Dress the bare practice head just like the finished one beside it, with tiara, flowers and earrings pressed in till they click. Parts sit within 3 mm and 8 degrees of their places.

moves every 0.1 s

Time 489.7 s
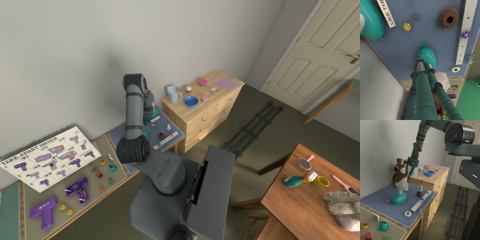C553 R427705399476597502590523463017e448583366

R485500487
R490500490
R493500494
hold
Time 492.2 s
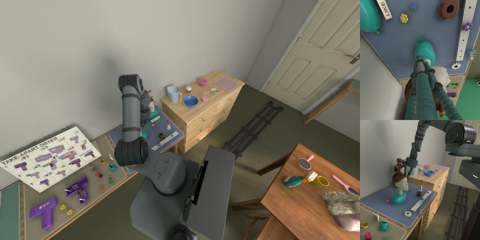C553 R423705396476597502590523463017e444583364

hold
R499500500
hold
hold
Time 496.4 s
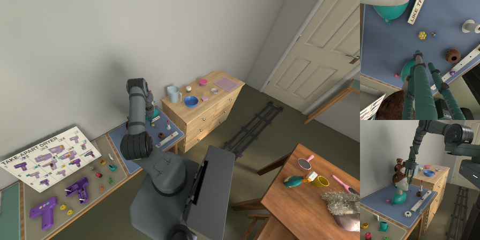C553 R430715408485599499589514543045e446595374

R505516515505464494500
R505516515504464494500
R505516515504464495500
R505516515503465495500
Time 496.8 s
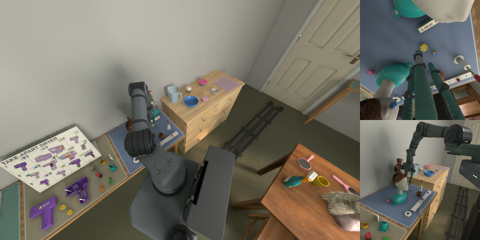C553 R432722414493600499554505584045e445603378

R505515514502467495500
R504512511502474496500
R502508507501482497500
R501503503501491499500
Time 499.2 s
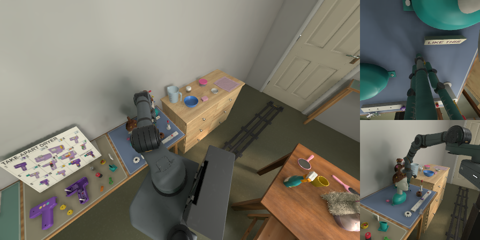C553 R434739419500600500516500599026e445621381

hold
R500489500
R499476498498500501500
R496462491493499507500
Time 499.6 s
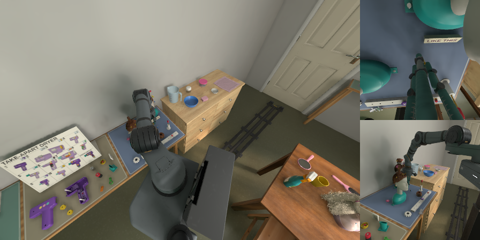C553 R434732419498600498515502599026e445616381

R494454483487499515500e523465507
R493447478483499522500e534468509
R491443474480499525500
R489440473479499527500
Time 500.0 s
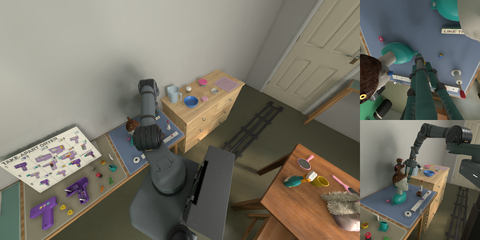C553 R430709409469592475509529595026e456602384

R488440473478498528500
R490443475479498526500
R491448478482499524500
R493460482486500519500
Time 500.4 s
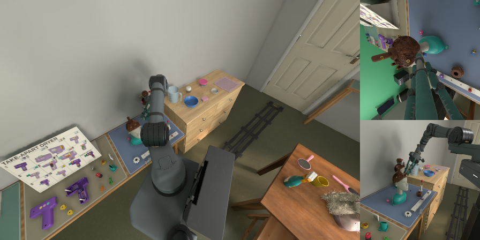C553 R426686400441566454493553584026e470599388

R495473488490500513500
R497486493494499507500
hold
hold
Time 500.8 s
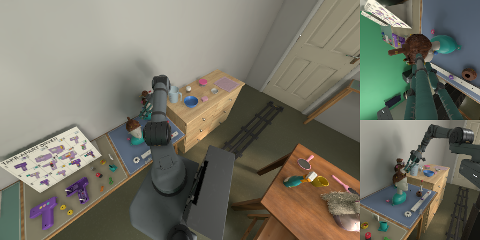C553 R425681397436557449488558580026e474601389

hold
R496504496
R492508493
R491509492500499500500
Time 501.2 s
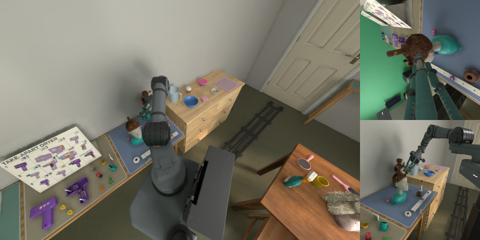C553 R423683395436557449488558580026e472601389

R493506494
R495505496
R496504497
hold
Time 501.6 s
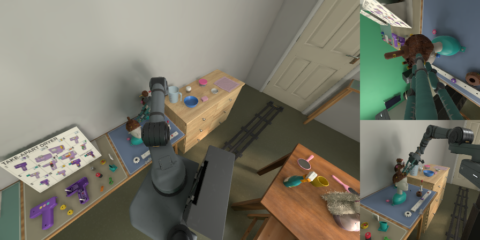C553 R421685393436557448487558580026e470602389

hold
hold
R499501499
R497502498
R496503497
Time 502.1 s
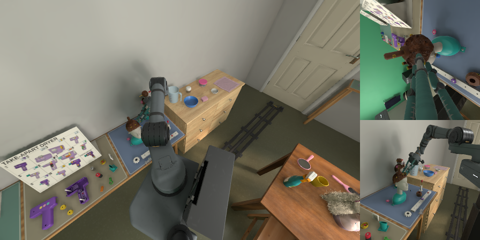C553 R420686393436557448487558580026e469602389

R495504496
R494505495
R494506495
R493506495
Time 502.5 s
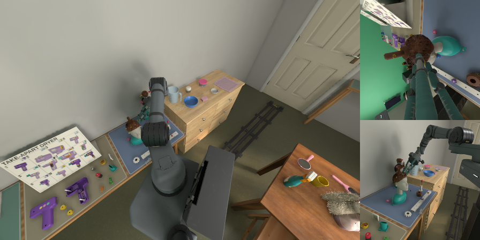C553 R420686393436557449487558580026e469602389

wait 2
R495505496
R497503497
R499501499
R500500500
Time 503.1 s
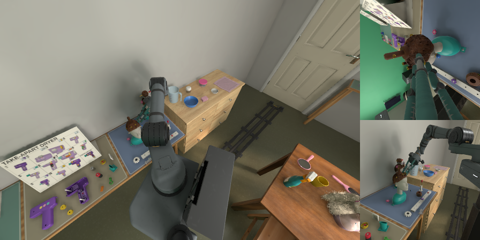C553 R420686393436557448487558580026e470602389

R501499501
hold
hold
R501499501500500500516
hold
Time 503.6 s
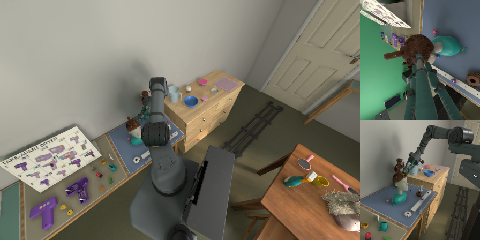C553 R421686393436557448487558580027e470602389

hold
hold
hold
hold
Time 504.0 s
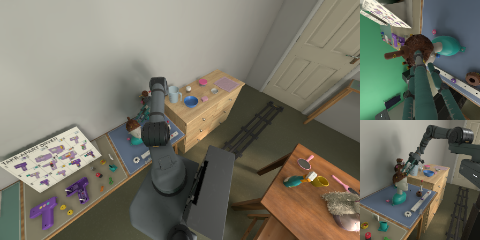C553 R421685394436557448487558580042e470602389

hold
hold
R507495506
R516492511502499499500
R526507510511496496500
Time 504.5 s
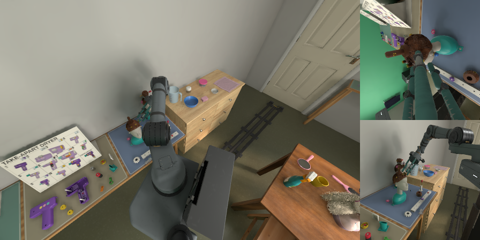C553 R424684396437558449487557581042e473602389

R530529505521492492489
R531545502527488487500
R531553504530485484500
R528555512530482482500
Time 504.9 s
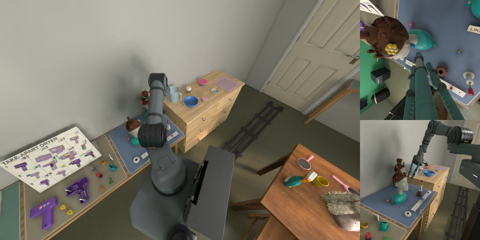C553 R437700398455582466480528594031e470594386

R524555519529481481500
R517553526527481480500
R512549528524482480500
R506538525519486483500
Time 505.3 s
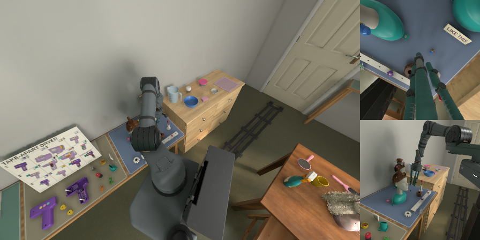C553 R446723407486599492457501590031e458599383

R503526519513490488500
R501513510507495493500
R500505503
hold
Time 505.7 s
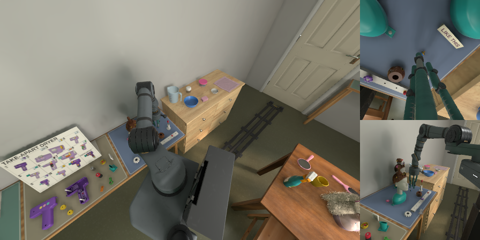C553 R446730412497600503449496586031e452604382

hold
R500508501
R500516501
R500520501
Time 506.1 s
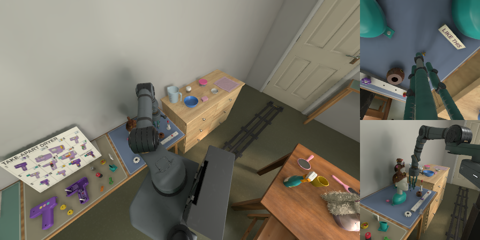C553 R446733412497600503449496586031e452607382

R500519501501500500500
R500516501
R500513501
R500508500
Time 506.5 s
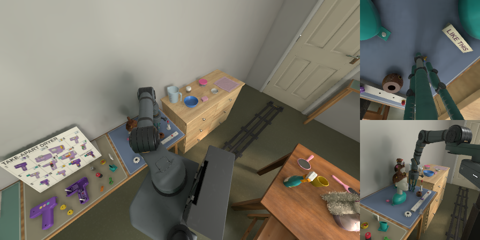C553 R446741413498600504449495586031e452614383

R500503500
hold
hold
R500501500500500500483
hold
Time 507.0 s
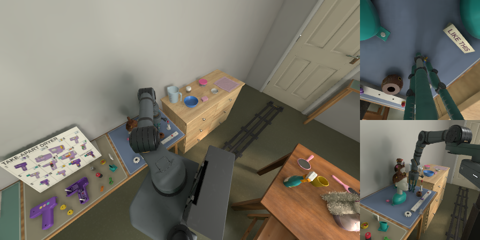C553 R446741413498600504449495586031e452615383

hold
hold
hold
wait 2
R500500500500500500507
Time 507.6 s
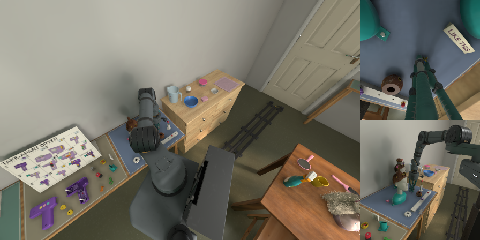C553 R446741413498600504449495586017e452615383

hold
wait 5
R500488499
R501477496500501500500
R506471482500504500500
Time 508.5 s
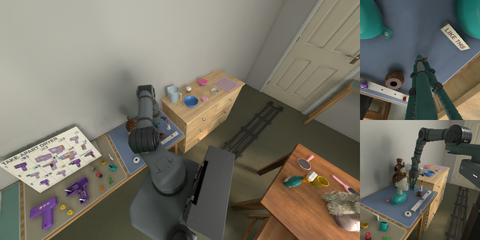C553 R447735411497600505450495586017e452610382

R511471466500507500500
R515472454500509500500e505461479
R516473448500510499500
R514474445500512499500
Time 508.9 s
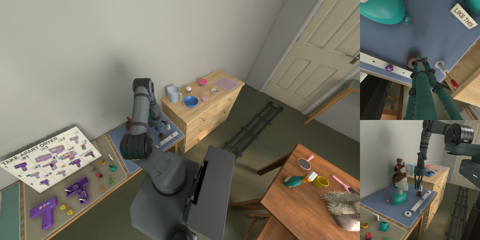C553 R453723392498600507463493593017e454593373

R509474444500515499500
R500474443500519499500
R489474446501523499500
R476475451501527500500
